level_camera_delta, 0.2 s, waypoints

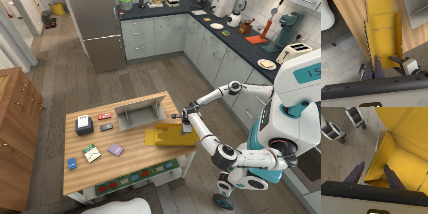R 280 1111 694, 6 98 -19, -95 0 -32, 70. L 177 948 572, -1 100 7, -2 -7 100, 3. Base. Camera 1913, 2 76 65, 100 -2 0

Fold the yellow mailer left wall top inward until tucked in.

R501503486495518498499 L502516499500501499497
